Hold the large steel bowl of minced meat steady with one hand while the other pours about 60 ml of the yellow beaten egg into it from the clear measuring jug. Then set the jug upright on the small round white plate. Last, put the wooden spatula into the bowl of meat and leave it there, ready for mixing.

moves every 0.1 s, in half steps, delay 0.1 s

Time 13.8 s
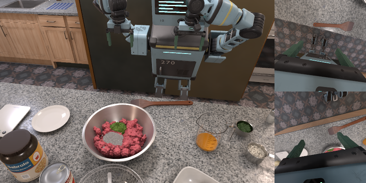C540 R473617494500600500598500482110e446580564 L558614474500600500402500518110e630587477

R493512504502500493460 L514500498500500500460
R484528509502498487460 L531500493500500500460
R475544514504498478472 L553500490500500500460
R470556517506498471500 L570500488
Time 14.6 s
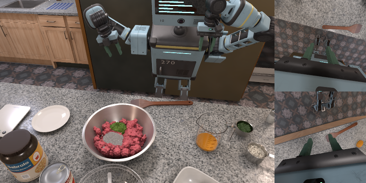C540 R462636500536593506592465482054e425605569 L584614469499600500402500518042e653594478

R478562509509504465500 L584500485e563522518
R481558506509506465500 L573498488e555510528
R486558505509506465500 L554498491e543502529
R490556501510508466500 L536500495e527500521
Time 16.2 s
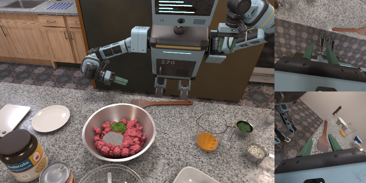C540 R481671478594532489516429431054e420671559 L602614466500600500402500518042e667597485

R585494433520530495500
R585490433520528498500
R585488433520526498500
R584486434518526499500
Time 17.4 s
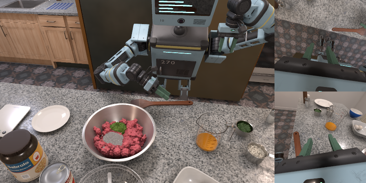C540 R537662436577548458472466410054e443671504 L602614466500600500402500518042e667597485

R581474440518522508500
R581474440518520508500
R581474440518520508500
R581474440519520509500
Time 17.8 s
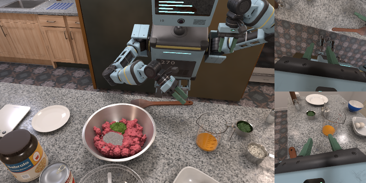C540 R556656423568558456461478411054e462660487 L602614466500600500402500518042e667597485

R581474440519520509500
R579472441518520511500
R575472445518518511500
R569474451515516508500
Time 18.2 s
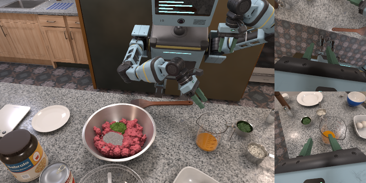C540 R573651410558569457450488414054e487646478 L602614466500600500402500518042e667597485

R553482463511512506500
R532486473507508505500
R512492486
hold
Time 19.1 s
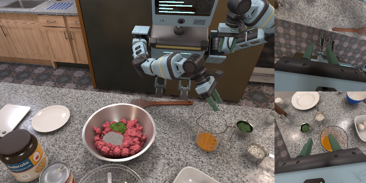C540 R582648405553574458445492417054e502638477 L602614466500600500402500518042e667597485

R510524488500510500500
R516538482499516501500
R519546477499518501500
R515550481500516500500
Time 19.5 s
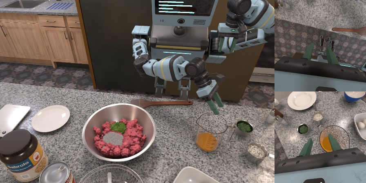C540 R584654402548574453438491422054e506640477 L602614466500600500402500518042e667597485

R509552489500510500500
R503548494
R499544499
R499536501
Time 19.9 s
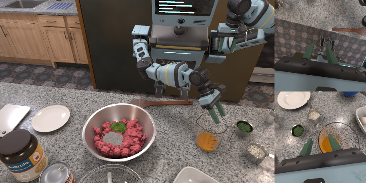C540 R586665399545574451433491426054e507645477 L602614466500600500402500518042e667597485

R500528500
R500516500
hold
hold
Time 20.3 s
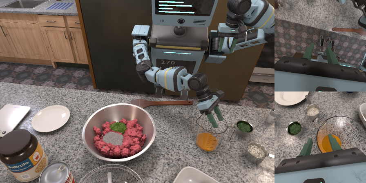C540 R586670399545574450433491426054e506648477 L602614466500600500402500518042e667597485

R500500500500500500460
R500500500500500500460
R500500500500500500460
R500500500500500500466
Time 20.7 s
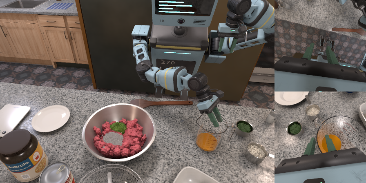C540 R586670399545574450433491426019e506648477 L602614466500600500402500518042e667597485

hold
hold
hold
hold
R499482499499500499500 L483506494499496501500
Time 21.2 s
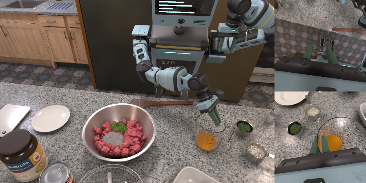C540 R586670399545574451433492426010e506648477 L602614466500600500402500518042e667597485

R494460500 L462514486498488504500
R480434499497498494500 L440522479498482507500
R468418497495496491500 L423528475497478508500e461490481
R448414493494496487500 L412532472497474511500
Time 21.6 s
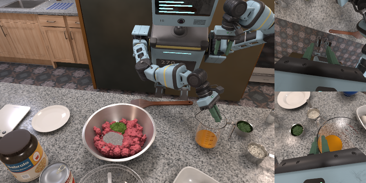C540 R583660399548572450434493426010e502643477 L592618462496600498400496508042e660595481

R437416493491498481500 L409532469495472513500e449506465
R425424492491498478500 L411532468495472513500e446510462
R418434491491498476500 L411532468495472513500e445502472
R411442492490498474500 L409532469495474513500e443500476
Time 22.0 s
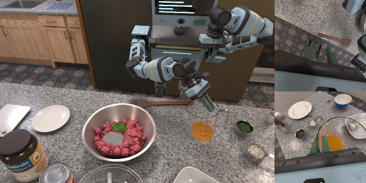C540 R568642397559561447434498424010e486643478 L572625455489599494402488487042e648596474

R408450494490498474500 L409532469495474513500e438516467
R405454494491498473500 L409532466495472513500e436518469
R404462493491498473500 L412534466497472511500
R401464496491498473500 L411532468497472511500
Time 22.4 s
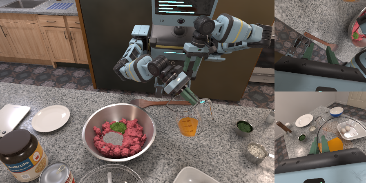C540 R548632396571544444436506423010e471649482 L552632448482598488408479468042e634599468

R398470498493498471500 L409532469495472513500
R397476500494496473500 L411532468494472511500
R398480501494494473500 L412532466494472511500
R399484505497492476500 L412532466495474513500
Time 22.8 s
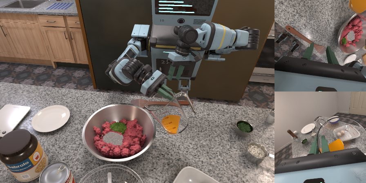C540 R525626396580525445440516421010e460656487 L533639441478596481419471450042e618601466

R399490511501490477500 L412532466495474513500e425512504
R407494523505486482500 L414534465495472513500e420514508
R421498529510482488500 L418536467495474510500e422522509
R449498527510484493500 L431546469497482508500e432528505
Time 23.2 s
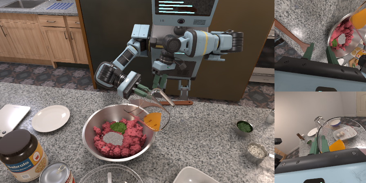C540 R504624400587513453451526417010e454658491 L513647434475593473433463435042e600605467

R478500520507488499500 L448554469497488506500e448534502
R495500510503494503500 L467550476497492503500
R501498504501498501500 L482540484
L492520491499500501500
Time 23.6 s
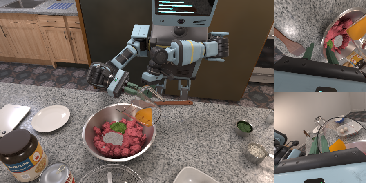C540 R498624403591514460458531415010e453656491 L503658428474592470440460430042e591612467

hold
hold
R500500500
hold
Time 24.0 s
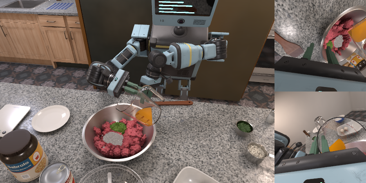C540 R499624404591514461458531415010e453656491 L502660428474591469440460431042e591612467

Le504508496
Le503518492
Le502522490
L497508497e496528490
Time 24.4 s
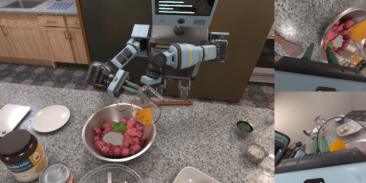C540 R498624404591514461458531415010e453656491 L502660428474591469440460431042e591615466

L492518491e492528494
L488530487
L484534482
L482540481499498501500
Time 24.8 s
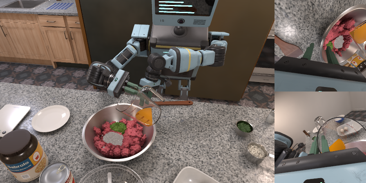C540 R498624404591514461458531415010e453656491 L501664425474592469440460431042e588621465

L484542482
L487536482
L487530485e482536501
L491518490
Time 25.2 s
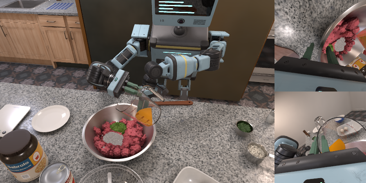C540 R498624404591514461458531415010e453656491 L497673421474591469441459430042e584628465

hold
L500500500
hold
L500500500500500500471
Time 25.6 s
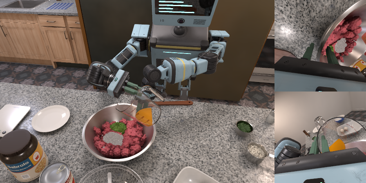C540 R498624404591514461458531415010e453656491 L496674420474591469441459430042e583629465

hold
hold
hold
hold
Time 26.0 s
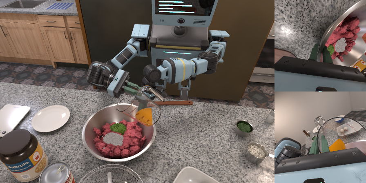C540 R499624404591514461458531415010e453656491 L496675420474591469441459431017e583629465

hold
hold
hold
hold
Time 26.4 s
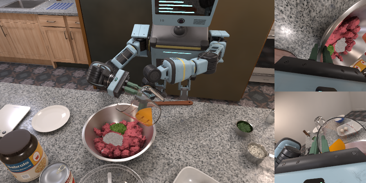C540 R498624404591514461458531415010e453656491 L496675420474591469441459431017e583629465

R500498500499500499500
R496494498499500493500
R492490497499500487500
R486482497500500479500
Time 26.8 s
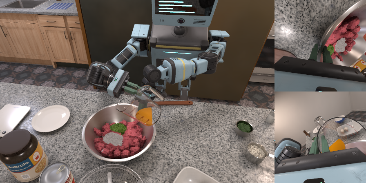C540 R498623403591511461459533415010e454657491 L496675420474591469441459431017e583629465

R480474496498498472500
R476472495499498466500
R473472495499500463500
R473472495499500463500
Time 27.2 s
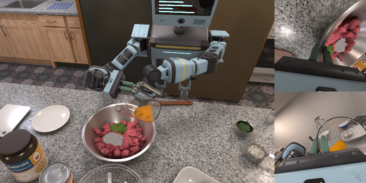C540 R493618402592490462468540414010e455660491 L496675420474591469441459431017e583629465

R472470496500500465500
R470474497500500465500
R469478499499500463500
R470482500499500463500
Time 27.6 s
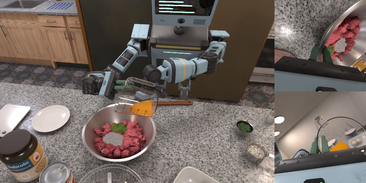C540 R487612402586466462480547414010e458664490 L496675420474591469441459431017e583629465

R467482500499500463500
R469484501499500466500
R472486502500500467500
R479488500500500476500
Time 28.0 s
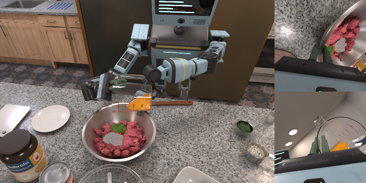C540 R480609402574445462493551414010e461670491 L496675420474591469441459431017e583629465

R486492499499500484500
R492496500499500490500
hold
hold
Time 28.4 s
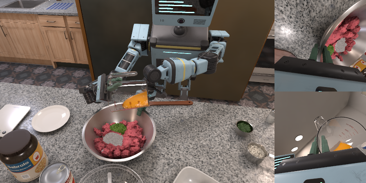C540 R477608402568437462499551414010e462672491 L496675420474591469441459431017e583629465

hold
hold
hold
hold
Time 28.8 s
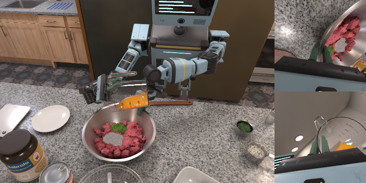C540 R477608402568437462499551414010e462672491 L496675420474591469441459431017e583629465

hold
hold
hold
hold
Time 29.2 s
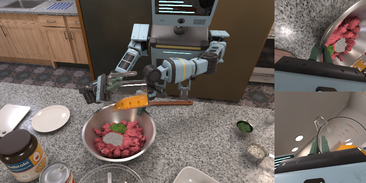C540 R477608402568437462499551414010e462672491 L496675420474591469441459431017e583629465

hold
hold
hold
hold
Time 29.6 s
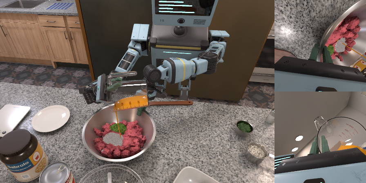C540 R477608402568437462499551414010e462672491 L496675420474591469441459431017e583629465

hold
hold
hold
hold
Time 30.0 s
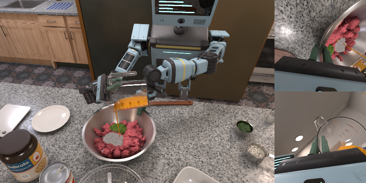C540 R477608402568437462499551414010e462672491 L496675420474591469441459431017e583629465

hold
hold
hold
hold
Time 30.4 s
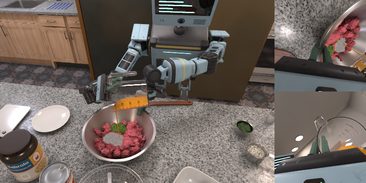C540 R477608402568437462499551414010e462672491 L496675420474591469441459431017e583629465

hold
hold
hold
hold
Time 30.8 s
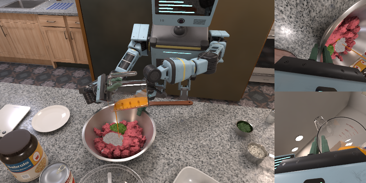C540 R477608402568437462499551414010e462672491 L496675420474591469441459431017e583629465

hold
hold
hold
hold
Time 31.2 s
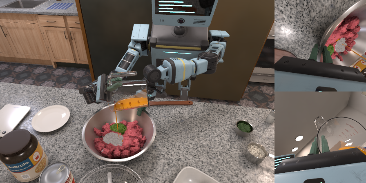C540 R477608402568437462499551414010e462672491 L496675420474591469441459431017e583629465

hold
hold
hold
hold
